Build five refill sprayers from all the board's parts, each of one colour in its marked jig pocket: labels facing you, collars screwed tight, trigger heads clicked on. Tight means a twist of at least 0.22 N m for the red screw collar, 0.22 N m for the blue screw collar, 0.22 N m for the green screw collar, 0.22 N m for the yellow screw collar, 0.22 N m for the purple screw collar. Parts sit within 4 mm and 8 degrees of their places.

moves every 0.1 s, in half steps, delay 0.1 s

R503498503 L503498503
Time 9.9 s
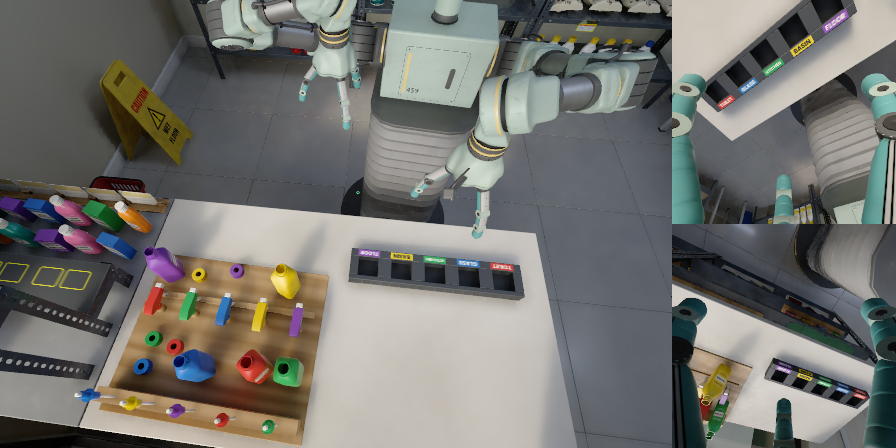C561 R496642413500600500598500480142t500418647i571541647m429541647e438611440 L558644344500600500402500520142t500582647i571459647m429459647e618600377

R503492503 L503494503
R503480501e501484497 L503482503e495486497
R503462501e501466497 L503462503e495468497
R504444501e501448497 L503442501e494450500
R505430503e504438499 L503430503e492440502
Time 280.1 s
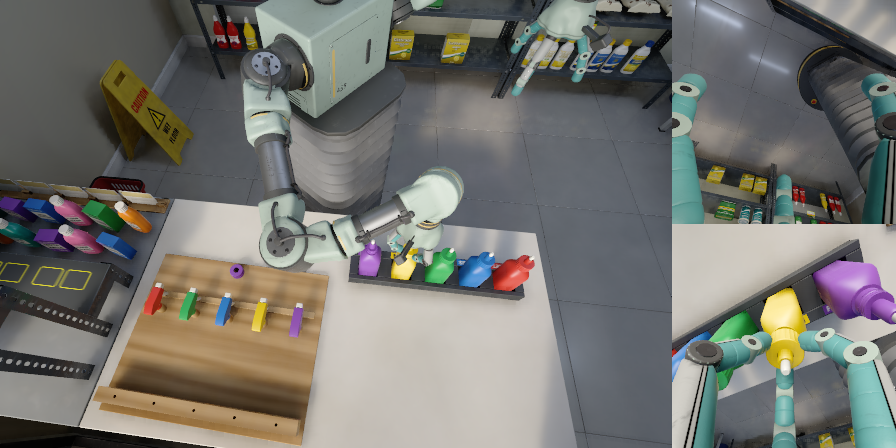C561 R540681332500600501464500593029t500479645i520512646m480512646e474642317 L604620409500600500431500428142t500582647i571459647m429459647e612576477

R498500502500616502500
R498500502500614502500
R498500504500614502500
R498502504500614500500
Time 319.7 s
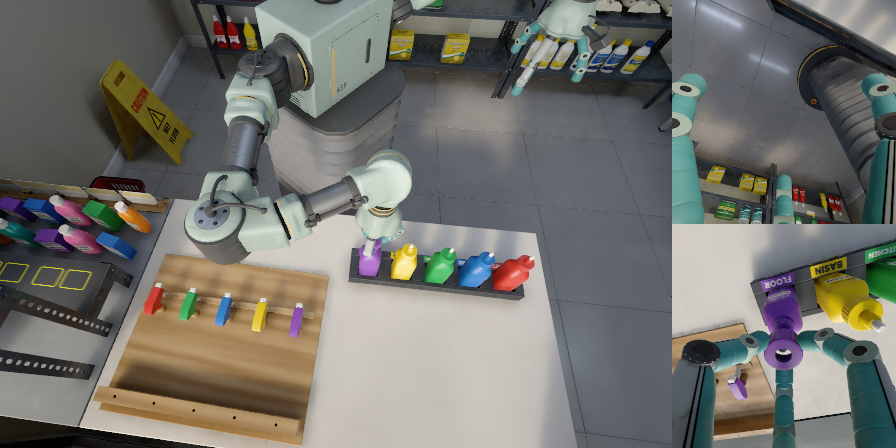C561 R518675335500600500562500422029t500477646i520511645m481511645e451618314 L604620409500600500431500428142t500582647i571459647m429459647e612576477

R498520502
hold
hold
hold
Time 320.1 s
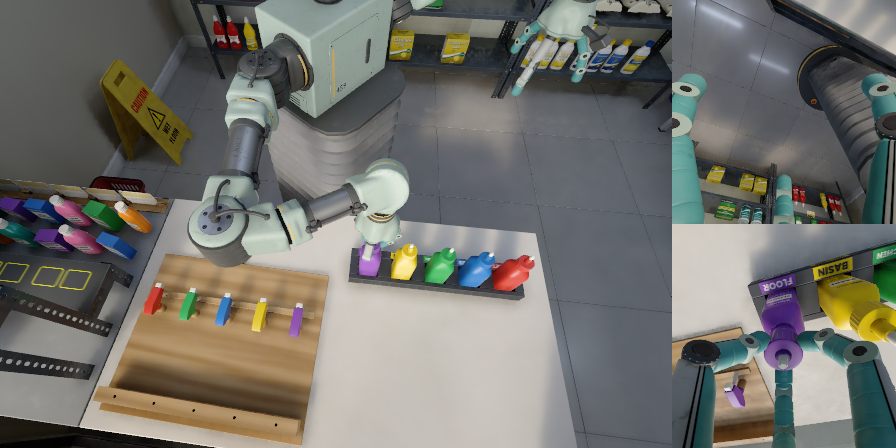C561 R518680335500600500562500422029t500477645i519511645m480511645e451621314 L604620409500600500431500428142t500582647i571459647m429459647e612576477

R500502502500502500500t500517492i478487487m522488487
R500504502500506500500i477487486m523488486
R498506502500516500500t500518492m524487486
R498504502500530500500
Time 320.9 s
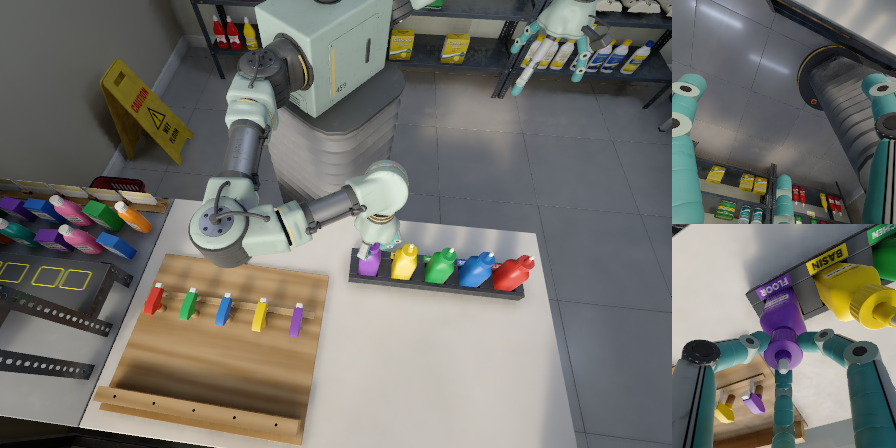C561 R518681335500600500540500409029t500477645i519511645m480511645e451623314 L604620409500600500431500428142t500582647i571459647m429459647e612576477

R498498504498614498500
R498500504500616498500
R498500502500616500500
R500500502500616500500
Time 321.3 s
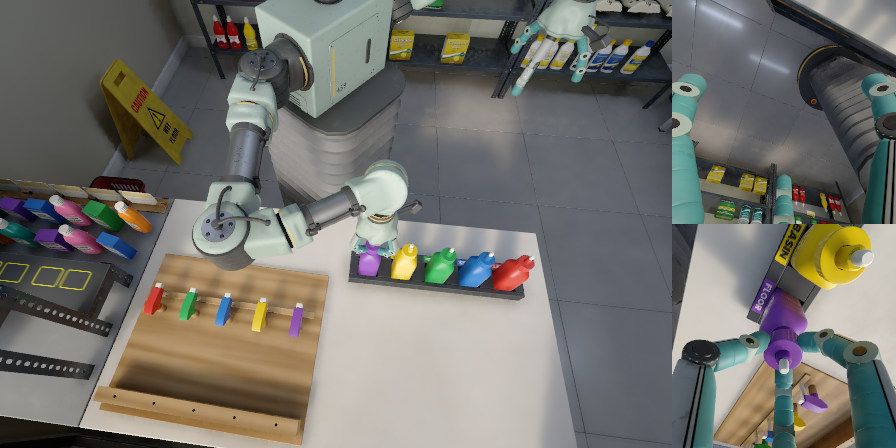C561 R518681335500600499479500402029t500477645i519511645m480511645e451626314 L604620409500600500431500428142t500582647i571459647m429459647e612576477

R500500502500616500500
R500500502500616500500
R498502502500616500500
R498500502498614500500
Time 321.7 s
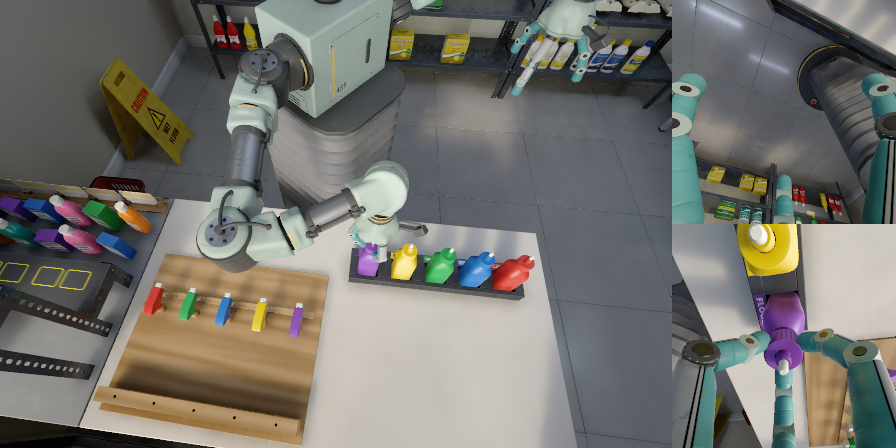C561 R518681335500600500424500435029t500477645i519511645m481511645e451630314 L604620409500600500431500428142t500582647i571459647m429459647e612576477

R498500502498614500500
R500500502498614500500
R500500502500616500500
R500500502500616500500
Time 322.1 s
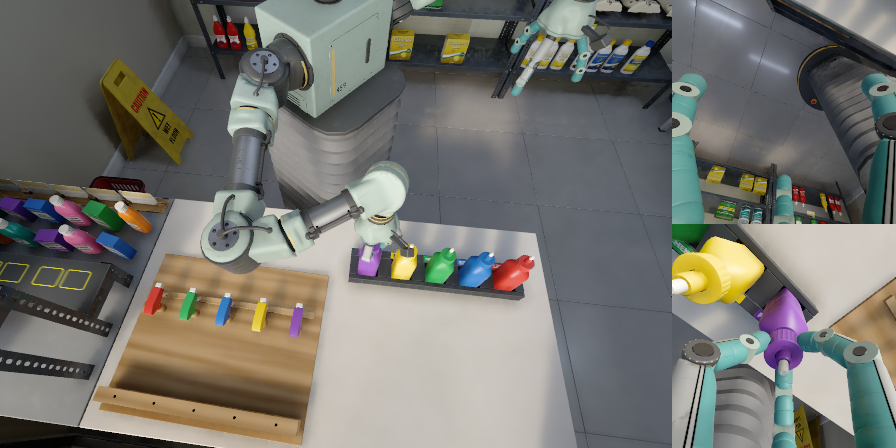C561 R518681335500600500400500494029t500477645i519511645m481511645e452634315 L604620409500600500431500428142t500582647i571459647m429459647e612576477

R498502502500616500500
R498502502500616500500i478486487m524488486
R498500502500616500500
R500500502500616500500
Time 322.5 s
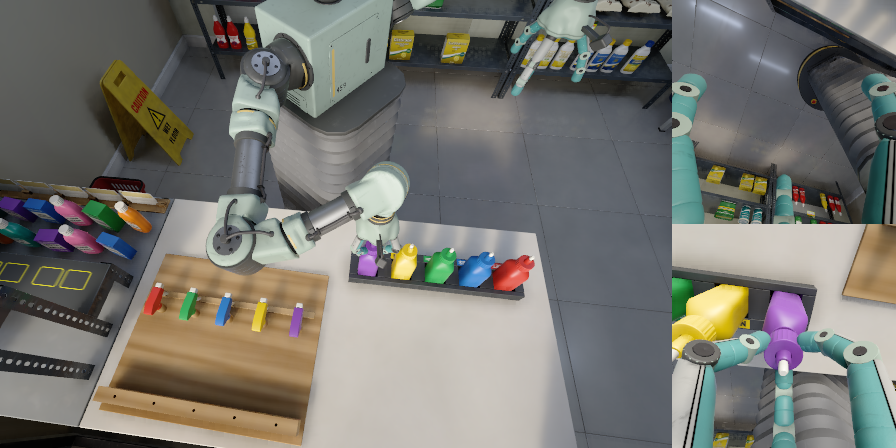C561 R518682335500600500417500556029t500477645i519511645m481511645e452639315 L604620409500600500431500428142t500582647i571459647m429459647e612576477

R500500502500616500500
R500500502500614500500
R498502502500614500500
R498502502500614500500
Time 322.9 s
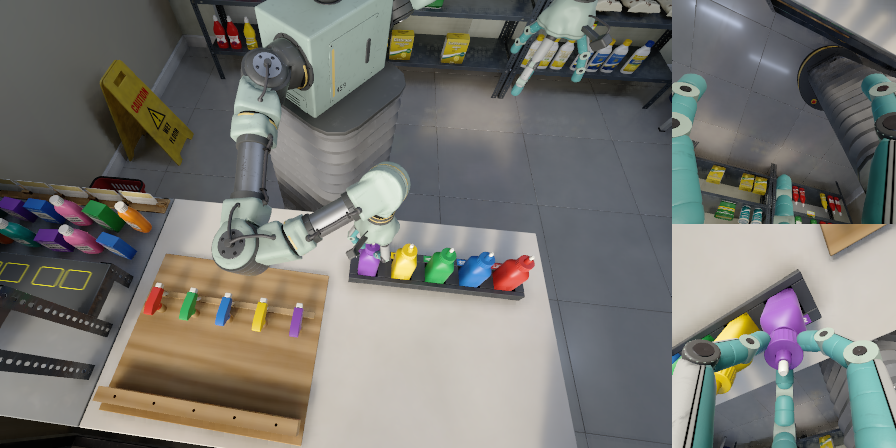C561 R518682335500600500468500595029t500477645i519511645m481512645e453643316 L604620409500600500431500428142t500582647i571459647m429459647e612576477

R500500502500616500500
R500500502500616500500
R500500502500616500500
R500502502500616500500
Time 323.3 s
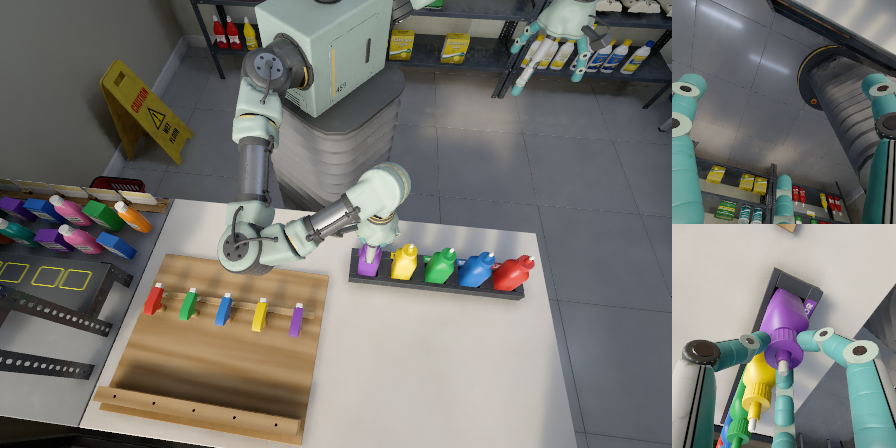C561 R518682335500600500532500595029t500477645i520511645m481512645e454647317 L604620409500600500431500428142t500582647i571459647m429459647e612576477

R500502502500616500500
R500500502500616500500
R498500502500614500500
R498502502500614500500
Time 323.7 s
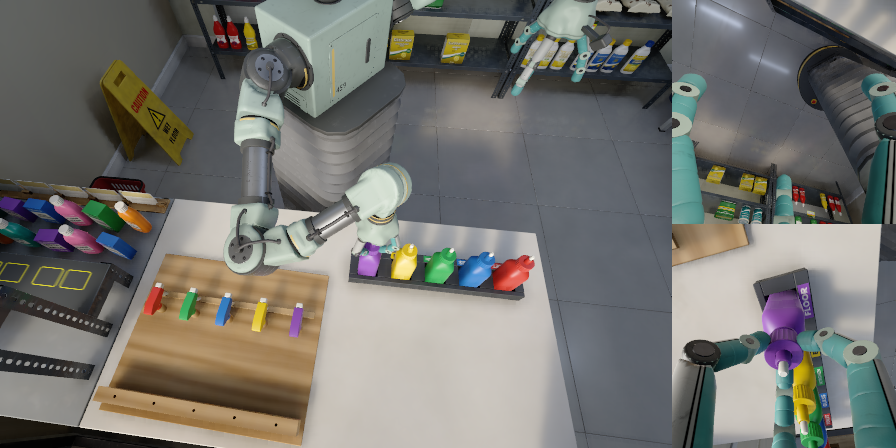C561 R518682335500600500583500556029t500477645i520511645m481512645e456651319 L604620409500600500431500428142t500582647i571459647m429459647e612576477

R498502502500608500500
R500500502500580500500i477488486m523486486
hold
hold
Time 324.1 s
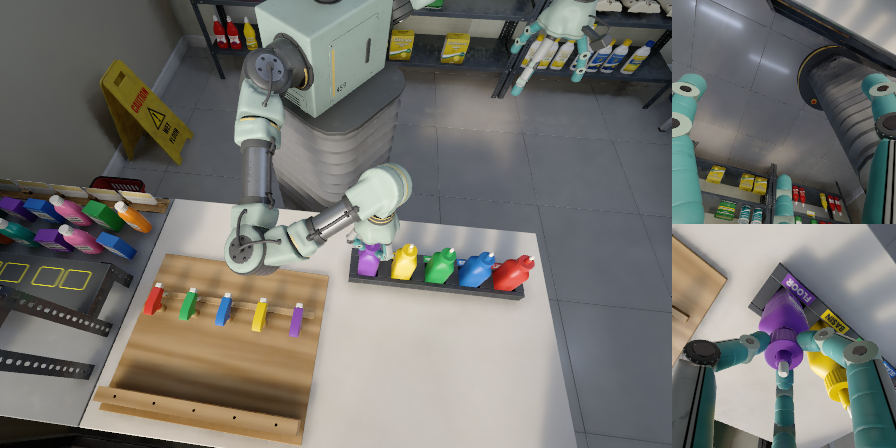C561 R518682335500600500600500500029t500477645i519511645m481512645e456651319 L604620409500600500431500428142t500582647i571459647m429459647e612576477

R500500502498504498500
hold
hold
hold
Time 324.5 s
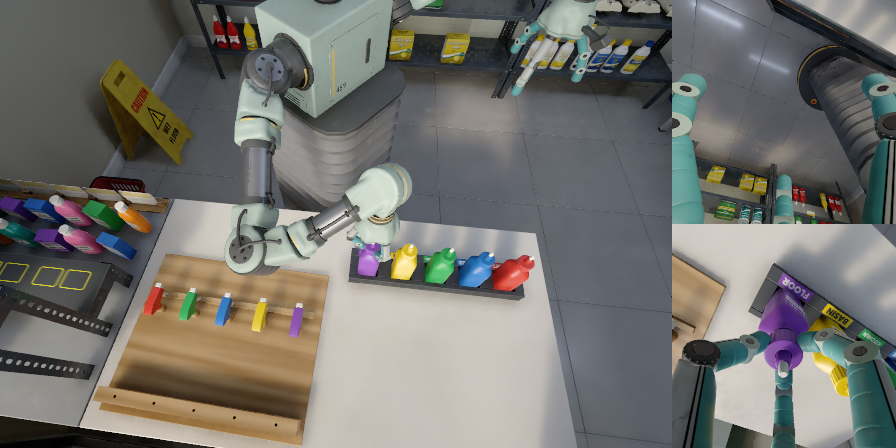C561 R518682335500600500600500492029t500477645i519511645m481511645e456651319 L604620409500600500431500428142t500582647i571459647m429459647e612576477

R498498502500500500500
hold
hold
R500498502
R498498502
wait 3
R500500502500498500500t500513494i484490491m517491491
R500500500500492500500t500504499i495497498m505497498
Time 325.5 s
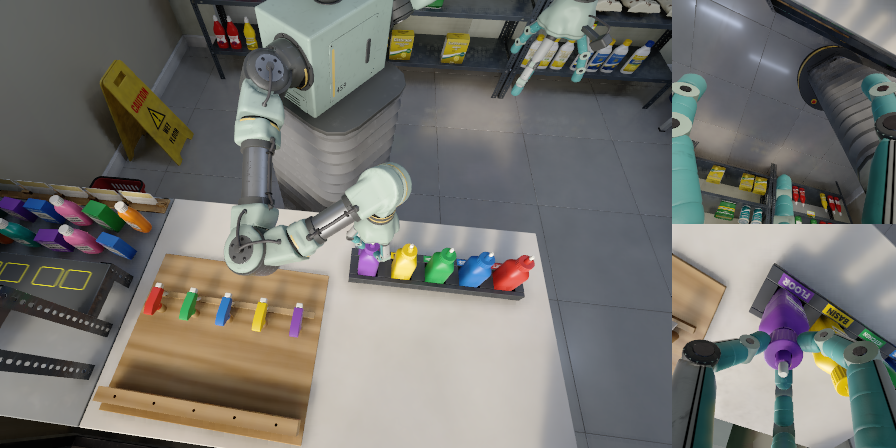C561 R518682335500600500600500492029t500477645i519511645m481511645e456651319 L604620409500600500431500428142t500582647i571459647m429459647e612576477

R500500500500482500500t500499500i501500500m499500500e498488496
R500500500500464500500t500498500i502501500m498501500e494476492
R500500500500428500500t500497500i503501500m498502500e484446484
R500500502500392500500e480424480
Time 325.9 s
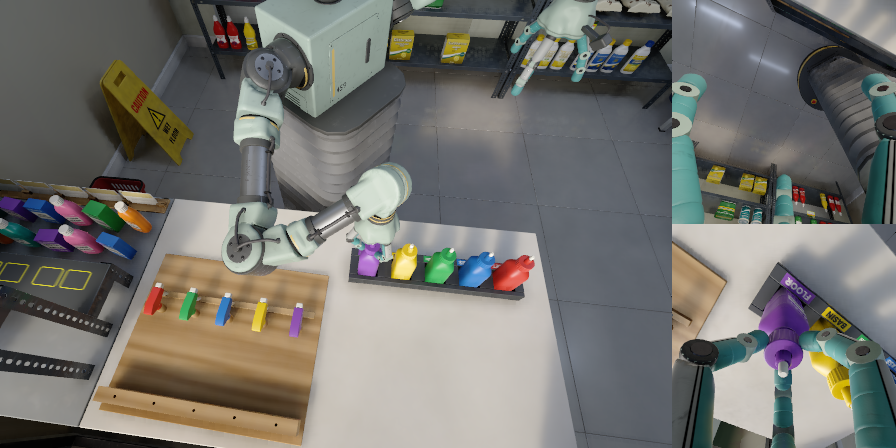C561 R518682335500600499600500504033t500475646i521513645m478511645e455649318 L604620409500600500431500428142t500582647i571459647m429459647e612576477

R498496502500366498500
R498496504502354498500
R498496504502350500500
R498496502500350500500t500499500i501501500m499501500
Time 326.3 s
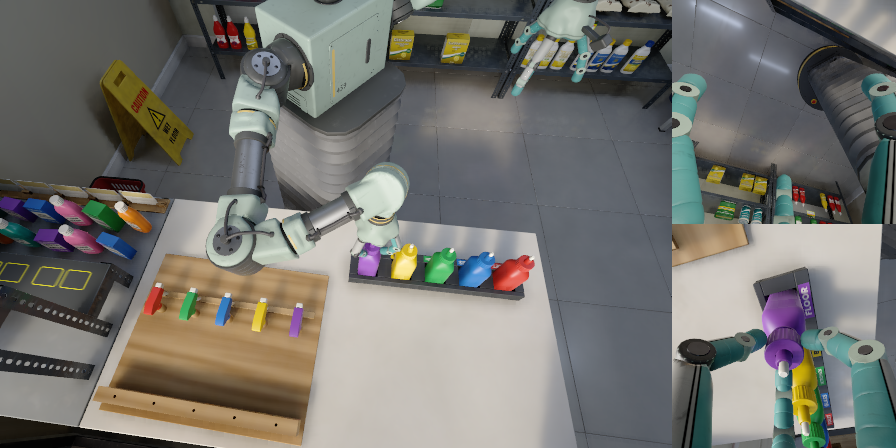C561 R518682335500600500572500570037t500473646i523513645m477513646e452638315 L604620409500600500431500428142t500582647i571459647m429459647e612576477

R498496502500350500500m498501500
R498496502500350500500t500498501i502501501m498501501
R500496502500348500500t500498501i502501501m498501501
R500496502500348500500i502501501
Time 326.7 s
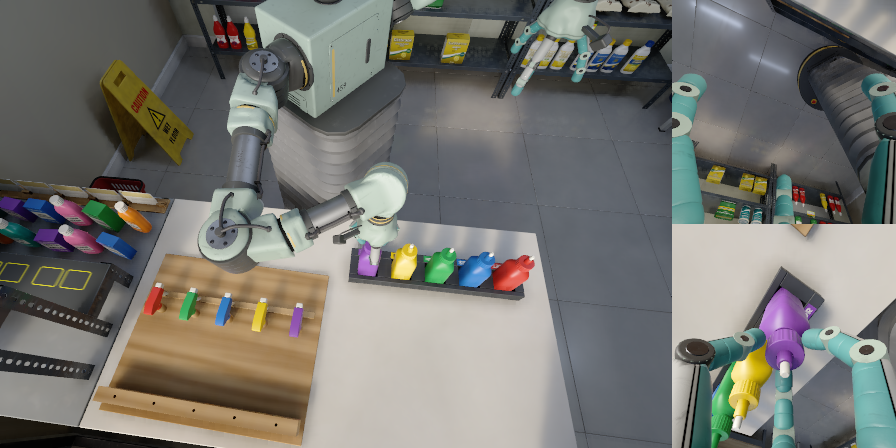C561 R518682335500600500495500600040t500472646i524514646m476514646e451632314 L604620409500600500431500428142t500582647i571459647m429459647e612576477

R500496502500348500500t500499500
R498496502500348500500
R498496502500350500500
R498496502500350500500i501500500
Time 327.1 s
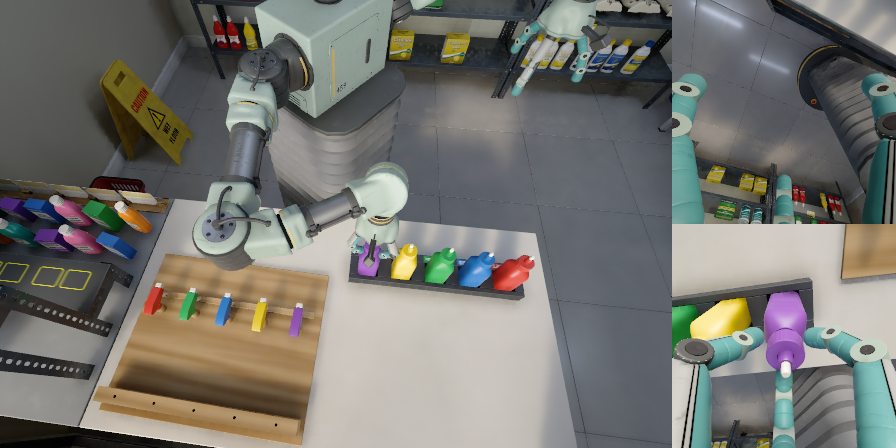C561 R518682335500600500421500562043t500471646i525515646m475514646e451626314 L604620409500600500431500428142t500582647i571459647m429459647e612576477

R498496502500350500500
R498496502500348500500
R500496502500348500500
R500496502500348500500
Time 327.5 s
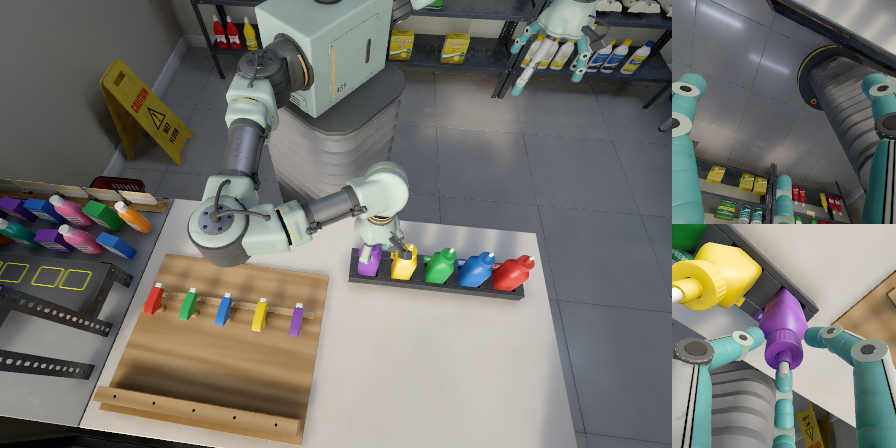C561 R518682335500600500404500471043t500470646i526515646m475514646e451620314 L604620409500600500431500428142t500582647i571459647m429459647e612576477

R500496502500348500500
R498496502502348500500
R498496502502348500500
R498496502500350500500
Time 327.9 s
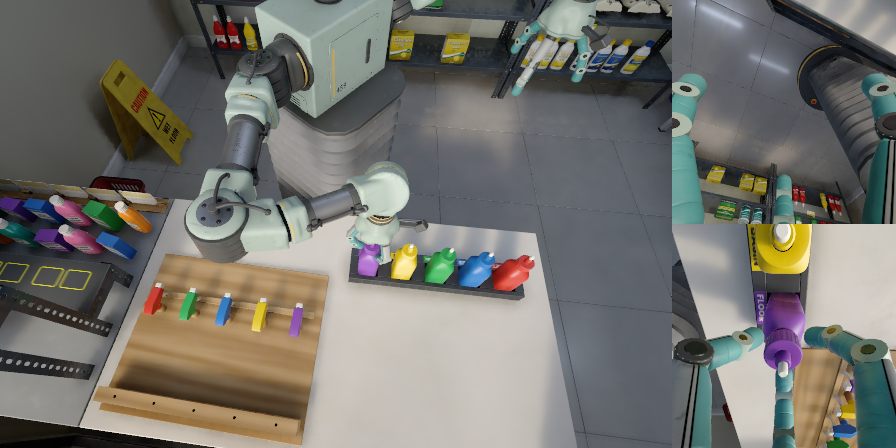C561 R518682335500600500449500414043t500470646i526515646m475514646e451616314 L604620409500600500431500428142t500582647i571459647m429459647e612576477

R498496502500350500500
R500496504500356500500
R500496502500396500500
R500498504500442500500
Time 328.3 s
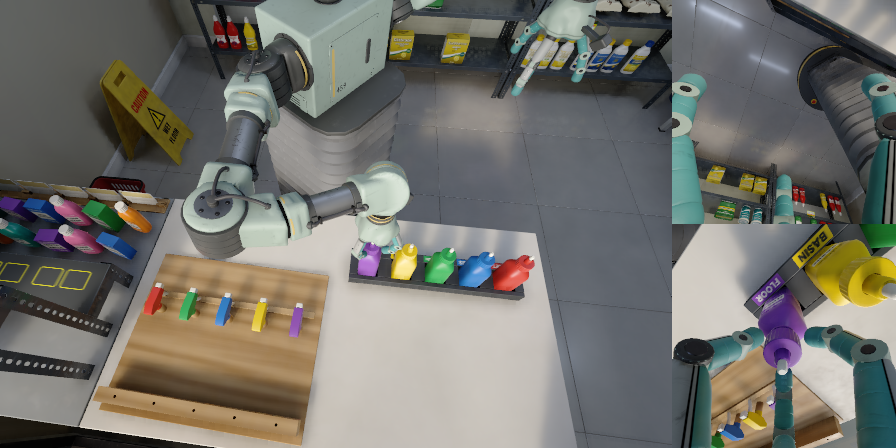C561 R518681335500600500529500404043t500470646i526515646m475514646e452612314 L604620409500600500431500428142t500582647i571459647m429459647e612576477

hold
hold
hold
hold
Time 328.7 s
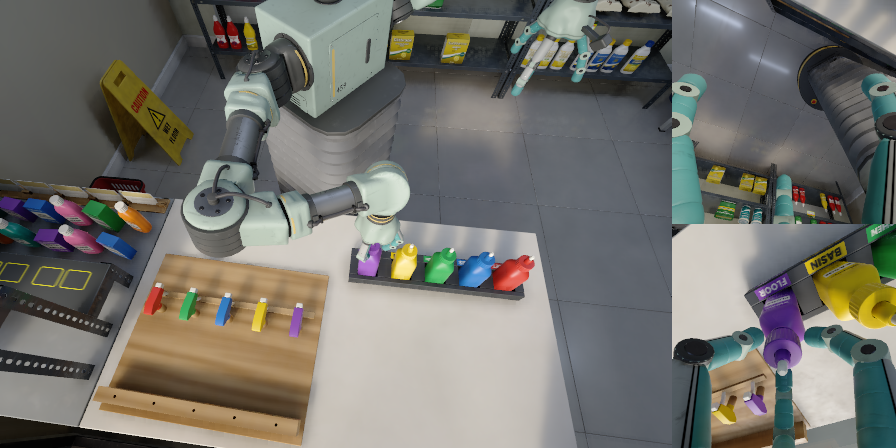C561 R518681335500600500544500410043t500470646i526515646m475514646e452611314 L604620409500600500431500428142t500582647i571459647m429459647e612576477

Rt500505500i496498500m504498500
R498496502500504500500
R498496502500506500500i496498500m504498500
R498498502500508500500t500505500i496498500m504498500
R498498502500510500500i496498500m504498500
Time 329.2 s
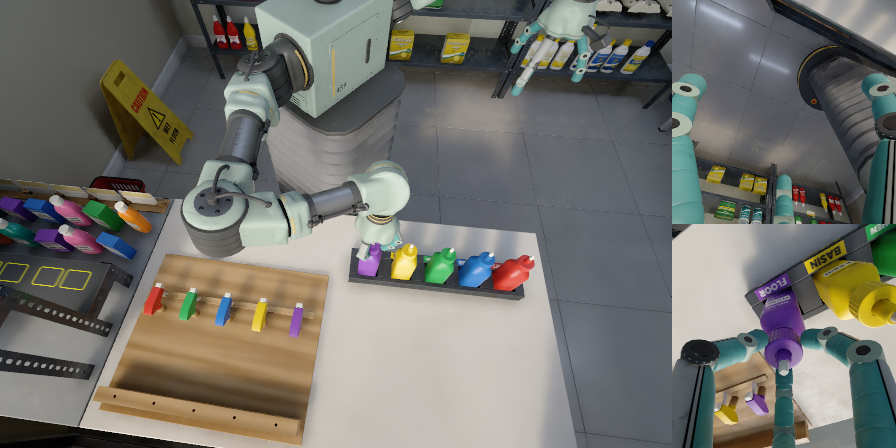C561 R518681335500600500542500409035t500475647i522513646m478513647e452611314 L604620409500600500431500428142t500582647i571459647m429459647e612576477

R500500502500510500500t500503499i497498499m504497499
R500500502500528500500t500509496i488493494m512492494
R500502502500560500500t500515493i481489490m519488489
R498500502500590500500i482490491
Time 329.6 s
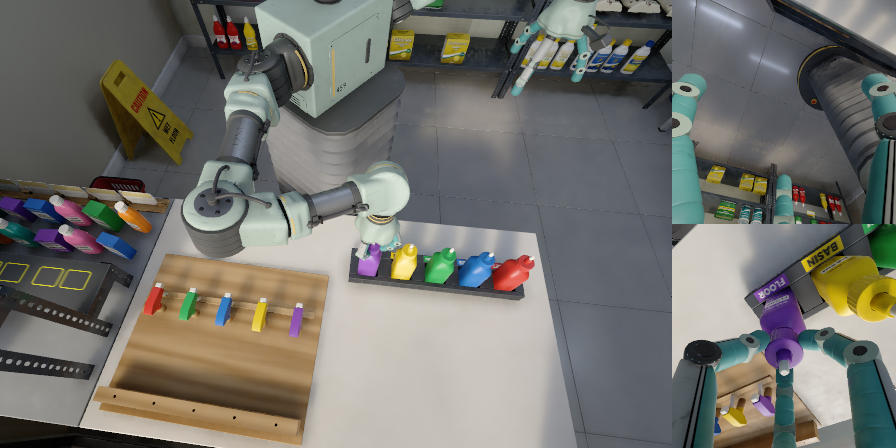C561 R518682335500600500533500406030t500477646i520511646m480512646e452612314 L604620409500600500431500428142t500582647i571459647m429459647e612576477

R498500502500610500500m517489491
R498500502500616500500t500516493i480490490m519488489
R500500502498618500500t500513494i483491491m517489491
R498500502498618500500
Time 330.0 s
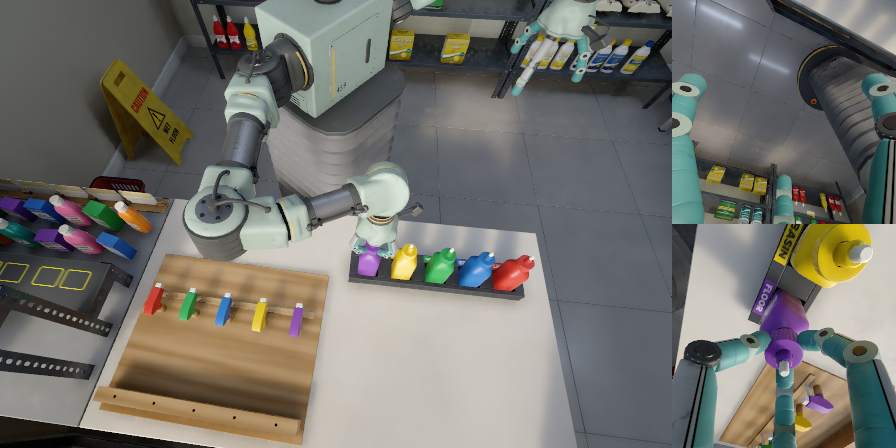C561 R518682335500600500467500406029t500477646i520511646m481512646e451615314 L604620409500600500431500428142t500582647i571459647m429459647e612576477

R498500502498618500500t500516493i481490490m519487489
R498500502500618500500t500518492i478488488m522486487
R500500502500618500500t500520490i476487486m524485485
R500500502500618500500
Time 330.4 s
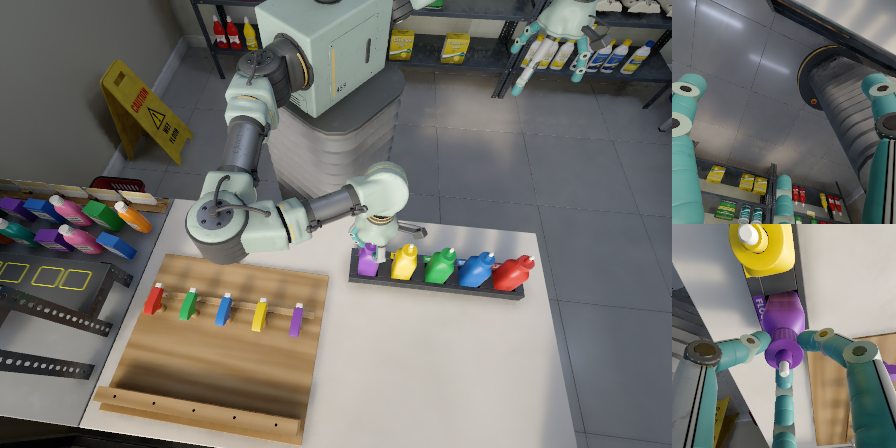C561 R518682335500600500421500439029t500478646i520511646m481512646e451618314 L604620409500600500431500428142t500582647i571459647m429459647e612576477

R500500502498618500500
R500500502498618500500
R498500502498618500500
R498500502500618500500
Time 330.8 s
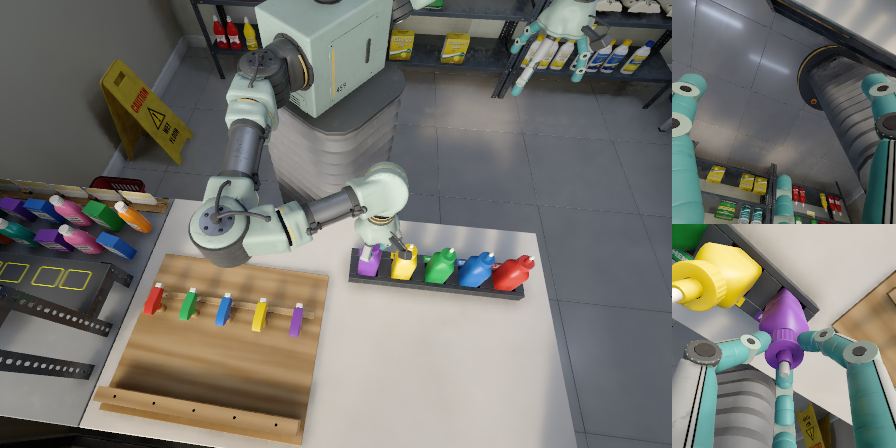C561 R518682335500600500400500501029t500478646i519511645m481512646e451622314 L604620409500600500431500428142t500582647i571459647m429459647e612576477

R498500502500618500500
R500500502500618500500
R500500502500618500500
R500500502500618500500
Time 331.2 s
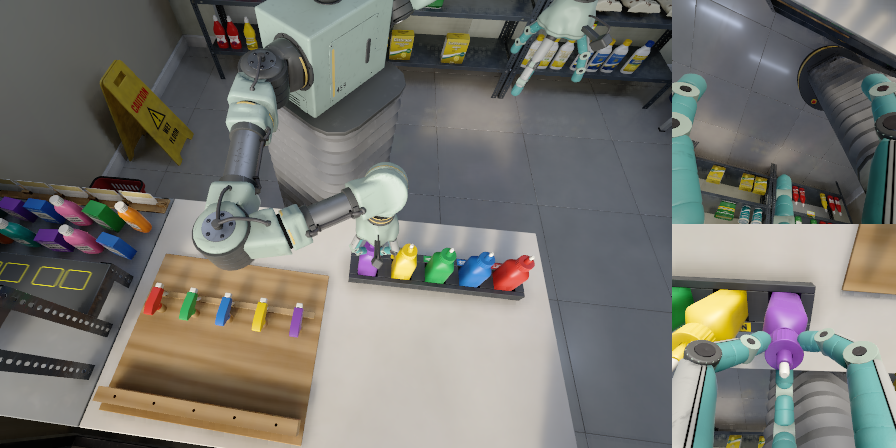C561 R518682335500600500422500562029t500478646i519511645m481512646e451626314 L604620409500600500431500428142t500582647i571459647m429459647e612576477

R498502502500618500500
R500500502498618500500
R500500502498616500500
R500500502500616500500
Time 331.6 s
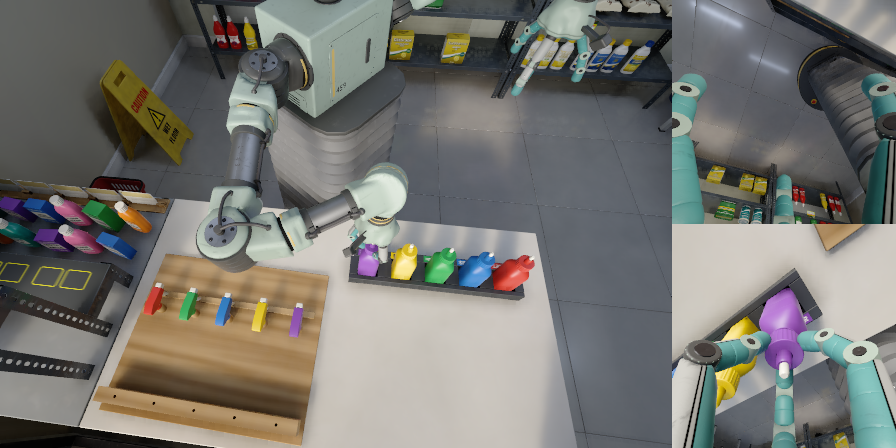C561 R518682335500600500477500597029t500478645i519511645m481512646e451630314 L604620409500600500431500428142t500582647i571459647m429459647e612576477

R500502502500618500500
R500502502500618500500
R500500502500618500500
R500500502500618500500
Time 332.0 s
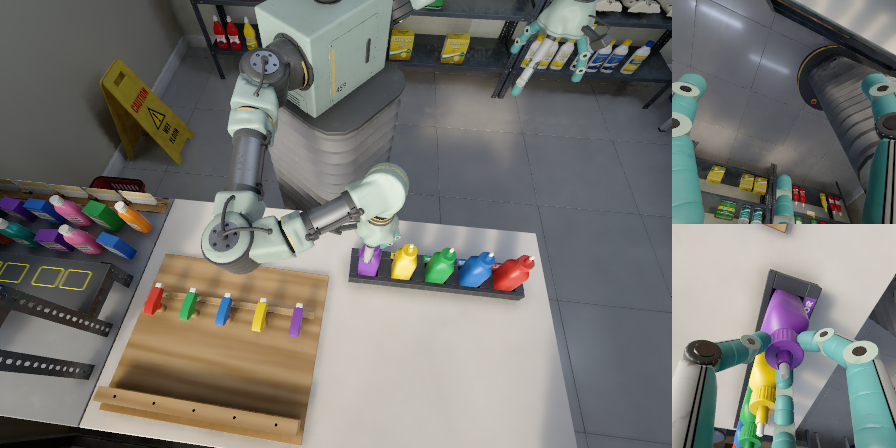C561 R518682335500600500542500591029t500478645i519511645m481512646e452635315 L604620409500600500431500428142t500582647i571459647m429459647e612576477

R500500502500618500500
R500502502500618500500
R500502502500618500500
R500502502498618500500
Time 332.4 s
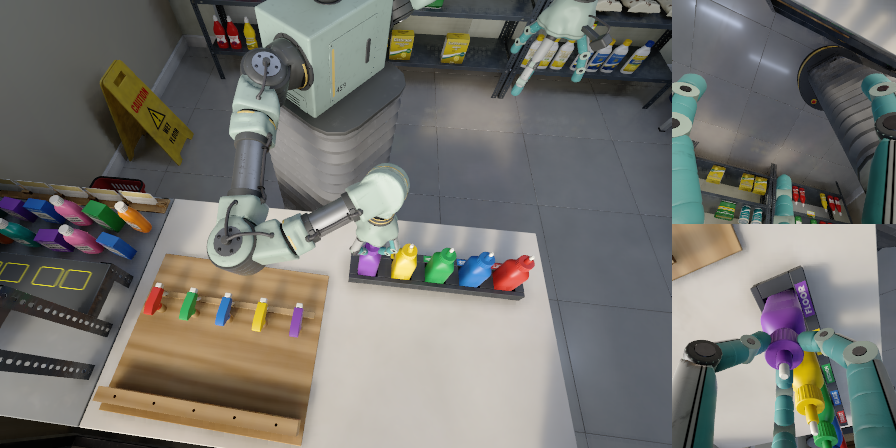C561 R518682335500600500589500546029t500478645i519511645m481512646e452639316 L604620409500600500431500428142t500582647i571459647m429459647e612576477

R500500502500618500500
R500500502500610500500
R500500502500580500500
hold
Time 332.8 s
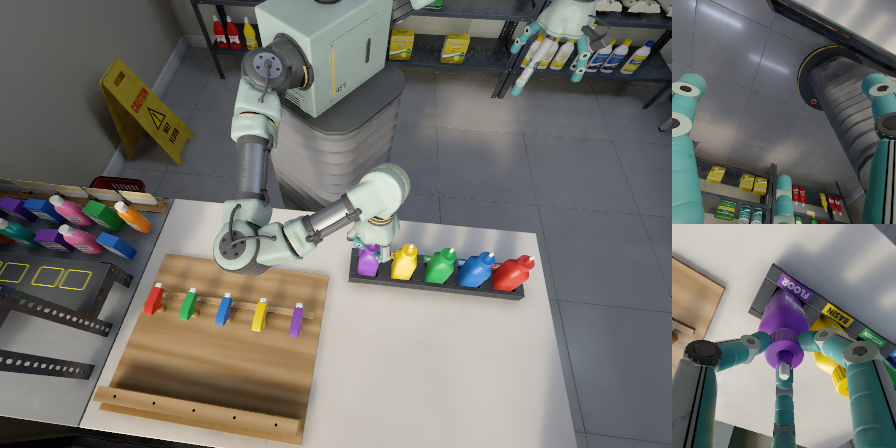C561 R518682335500600500599500484029t500478645i519511645m481512646e453644317 L604620409500600500431500428142t500582647i571459647m429459647e612576477

hold
R500500502500504500500
hold
hold
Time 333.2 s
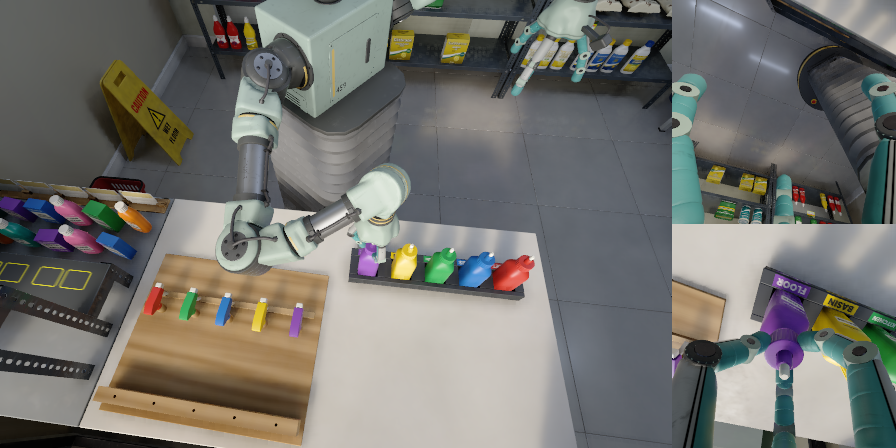C561 R518682335500600500596500471029t500478645i519511645m481512646e454646317 L604620409500600500431500428142t500582647i571459647m429459647e612576477

R500500502500496500500t500510496i487493494m513491494
R500500502500492500500t500501500i499500500m501500500
R500500502500482500500t500499500i501501500m499501500
R498500502500464500500t500498500i502501500m498502500
R498500502500428500500t500497500i503501500m498502500
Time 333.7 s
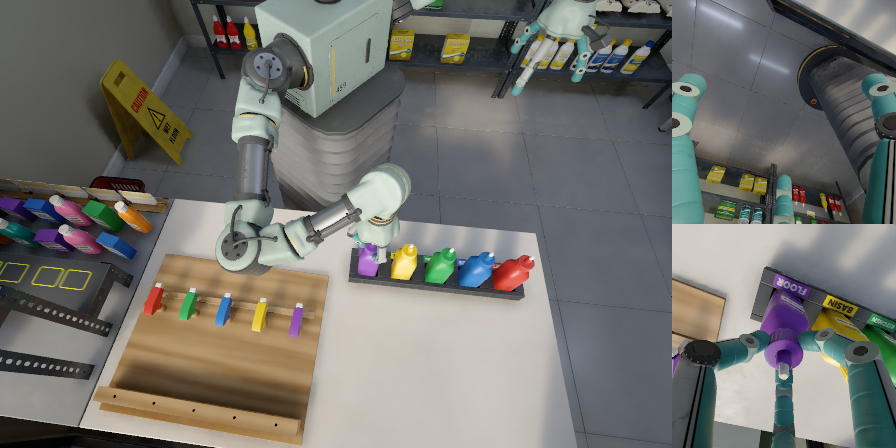C561 R518682335500600500597500474032t500476646i520512646m479512646e454645317 L604620409500600500431500428142t500582647i571459647m429459647e612576477

R500498502500390500500
R500496502500364500500m498501500e492450488
R498496502500352500500t500499500i502501500m498501500
R498496502500350500500t500498500
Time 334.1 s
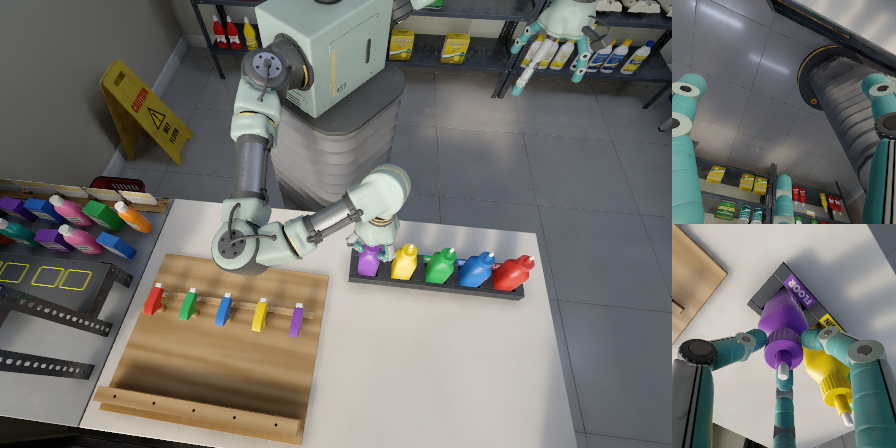C561 R518683335500600500597500524037t500473646i523513646m477514646e453641316 L604620409500600500431500428142t500582647i571459647m429459647e612576477

R498496504500350500500
R500496502502350498500m499500500
R498496502502350500500
R500496502502350500500
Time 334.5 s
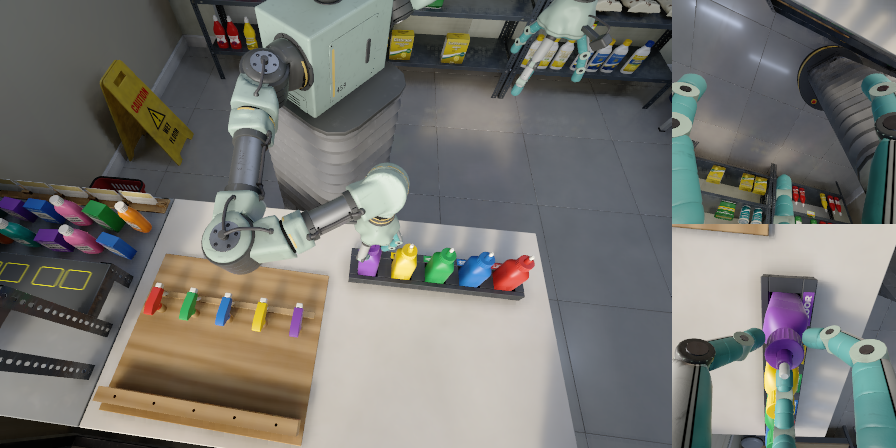C561 R518683335500600500546500589041t500472646i524514646m476515646e452633315 L604620409500600500431500428142t500582647i571459647m429459647e612576477

R498496502500350500500
R500496502500350498500
R498496502500348498500
R498496502500348500500
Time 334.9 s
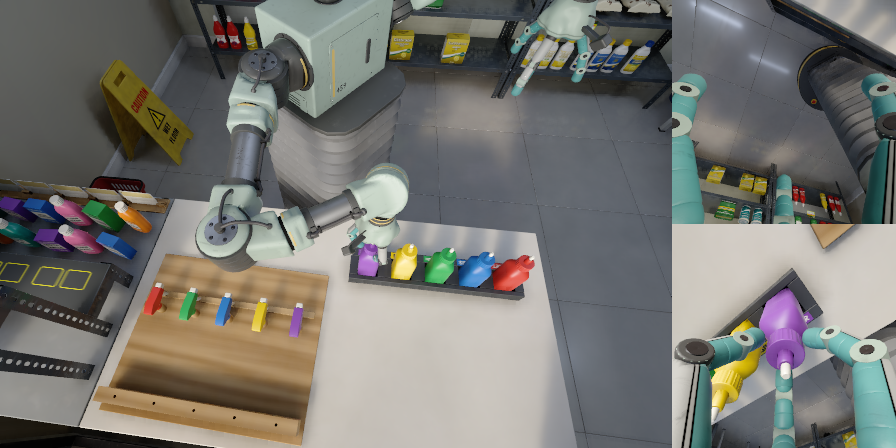C561 R518682335499600500465500593041t500472646i524514646m475514646e451628314 L604620409500600500431500428142t500582647i571459647m429459647e612576477

R498496502500348500500
R498496502500350500500
R500496502502350500500
R500496502500350500500
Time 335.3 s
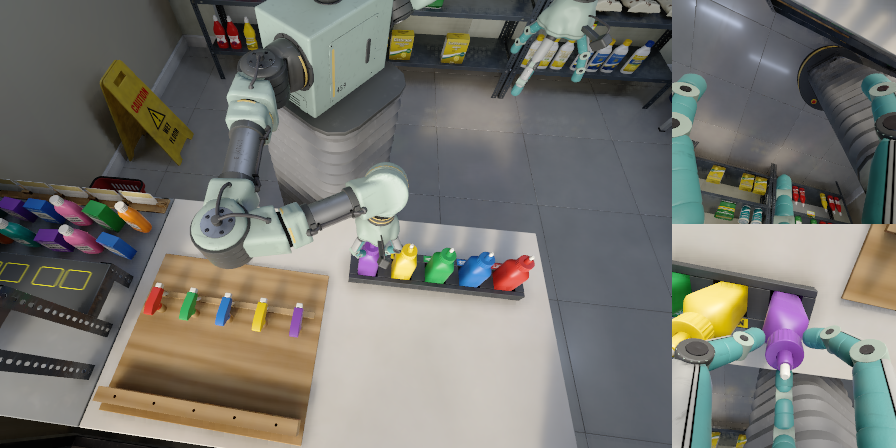C561 R518682335499600500406500535041t500472646i524514646m475514646e451622314 L604620409500600500431500428142t500582647i571459647m429459647e612576477

R500496502500348500500
R498496504500348500500
R498496504502348500500
R498496502502350500500
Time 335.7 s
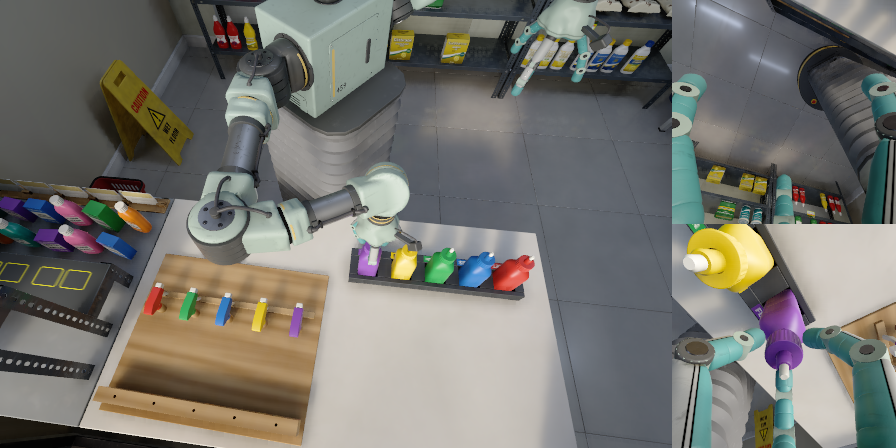C561 R518682335499600500412499452041t500472646i524514646m475514646e451618314 L604620409500600500431500428142t500582647i571459647m429459647e612576477

R498498502502350500500
R498498502500350500500
R500496502500348498500
R500496502500348498500
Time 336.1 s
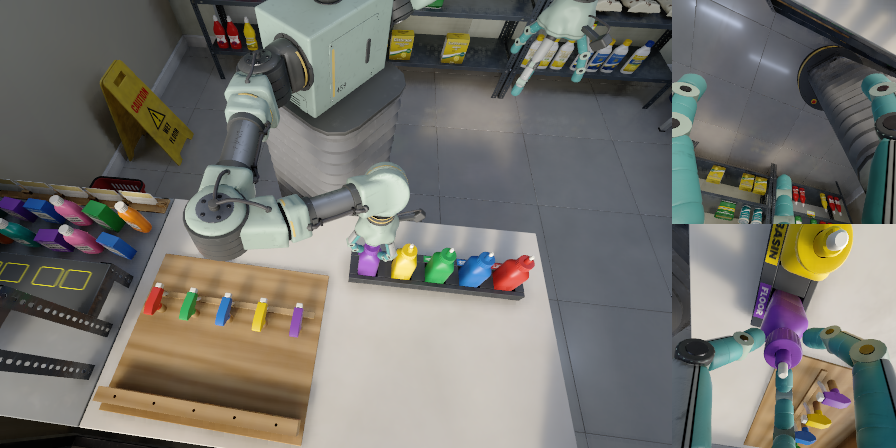C561 R518682335499600500477500403041t500472646i524514646m475514646e452614314 L604620409500600500431500428142t500582647i571459647m429459647e612576477

R500496502502356500500
R498496502500396500500
R498496502500442500500
hold
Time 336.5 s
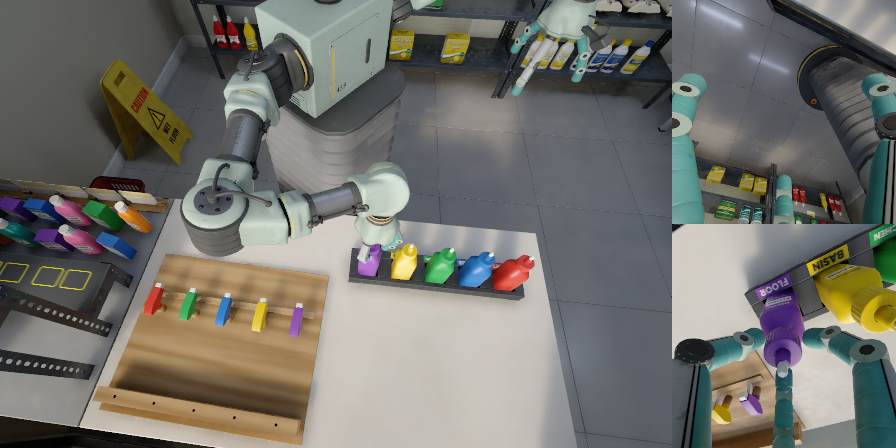C561 R518682335500600500553500416041t500472646i524514646m475514646e452610314 L604620409500600500431500428142t500582647i571459647m429459647e612576477

hold
hold
R500498502
R500498502500502500500t500504500i497498500m504498500
R500498502500504500500
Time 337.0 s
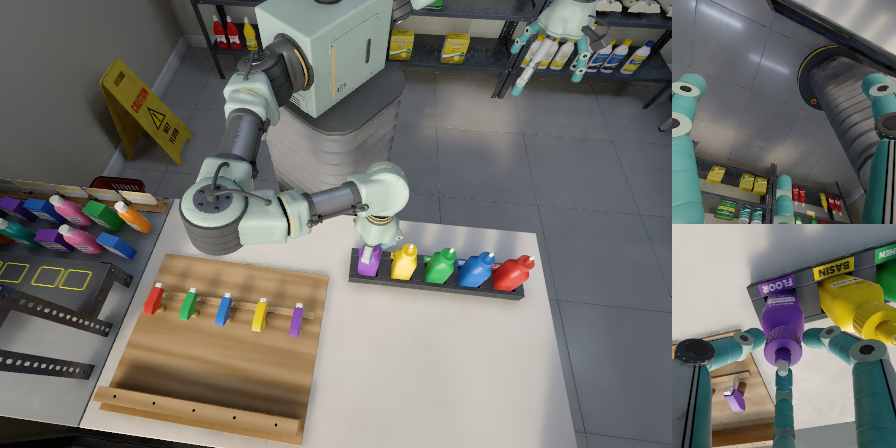C561 R518682335500600500561500421041t500472646i524514646m475514646e452610314 L604620409500600500431500428142t500582647i571459647m429459647e612576477

R498498502500508500500
R498498502500508500500t500504500i497498500m504498500
R498498502500510500500t500499500m503498500
R500500502500510500500t500501500i499500500m501499500
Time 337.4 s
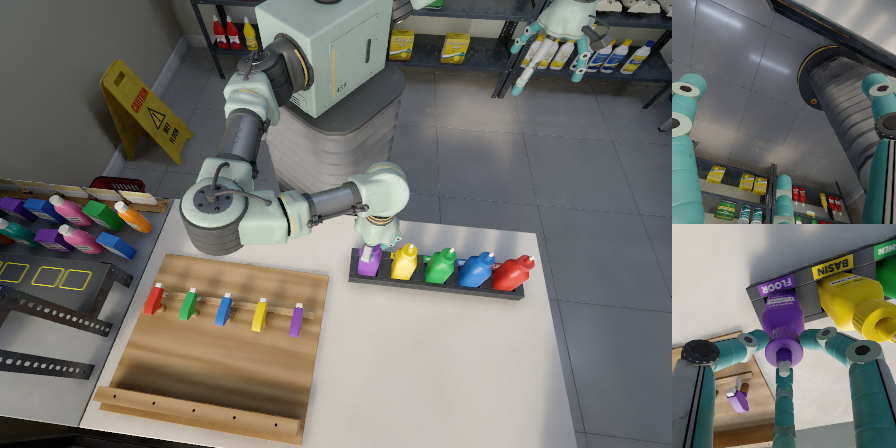C561 R518682335500600500558500419033t500475646i522512646m479513647e452610314 L604620409500600500431500428142t500582647i571459647m429459647e612576477

R500502502500528500500t500508497i490495496m510494495
R500502502500560500500t500517493i481490490m519488489
R498500502498590500500t500522490i475486485m525485484
R498498502498608500500t500520490m523485485
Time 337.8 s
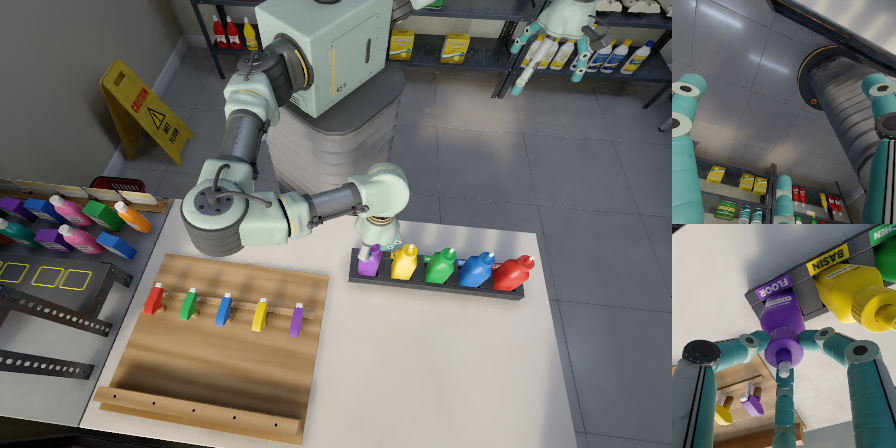C561 R518682335500600500541500409030t500477646i520511645m481512645e452611314 L604620409500600500431500428142t500582647i571459647m429459647e612576477

R498500502498616500500m522485486
R500500502500618500500i475488486
R500500502500618500500t500519491m522484486
R500500502500618500500
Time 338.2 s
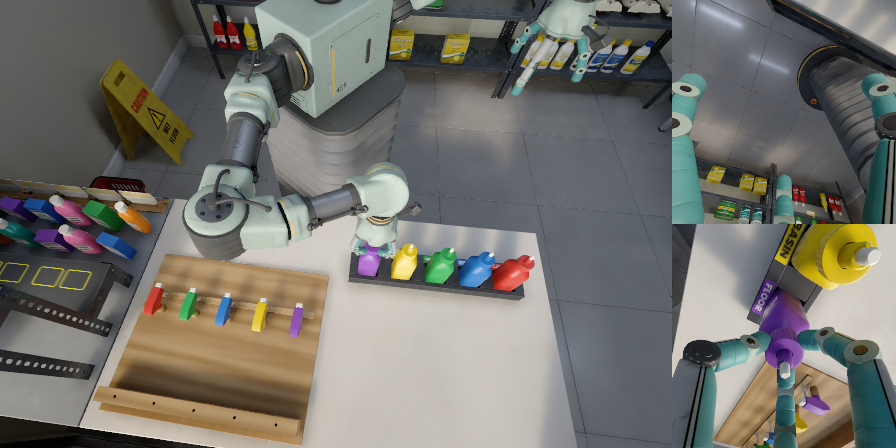C561 R518682335500600500478500402029t500478645i520511645m482512645e451614314 L604620409500600500431500428142t500582647i571459647m429459647e612576477

R498500502500618500500
R498500502498618500500
R498500502498618500500
R500502502500618500500
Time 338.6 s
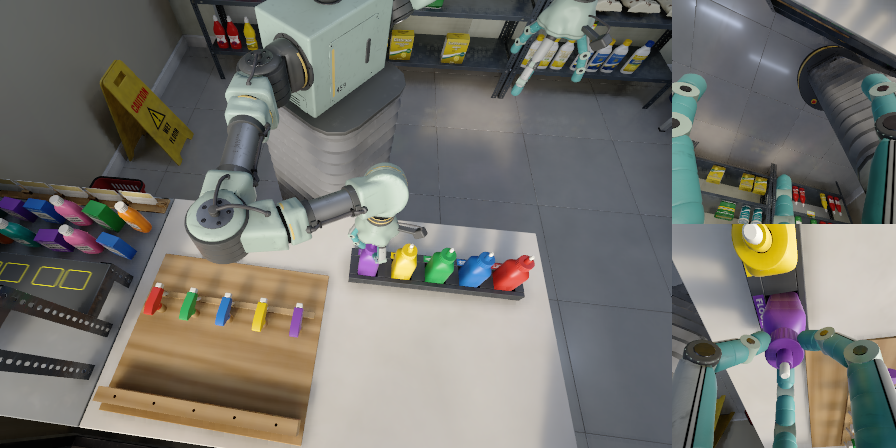C561 R518682335500600500423500437029t500478645i520511645m482512645e451618314 L604620409500600500431500428142t500582647i571459647m429459647e612576477

R500500502500618500500m521483486
R498500502500618500500
R498500502500618500500
R498502502500618500500
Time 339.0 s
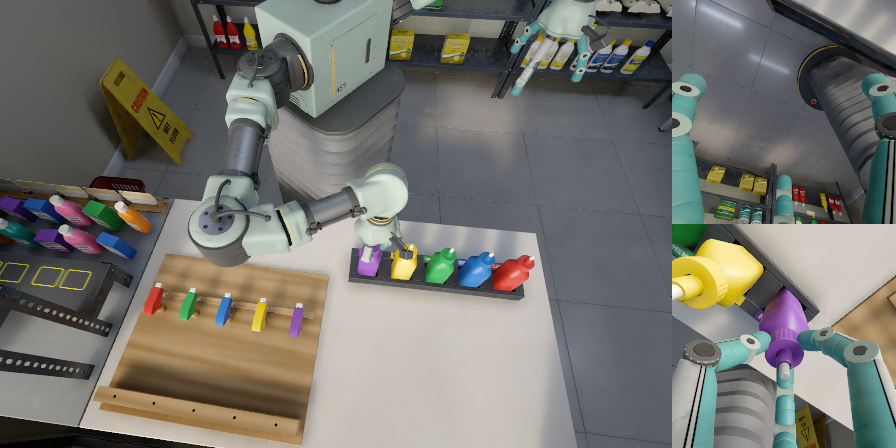C561 R518683335500600500400500498029t500478645i520511645m482512645e451621314 L604620409500600500431500428142t500582647i571459647m429459647e612576477

R500502502500618500500
R500500502500618502500
R500500502500618502500
R500500502498618500500
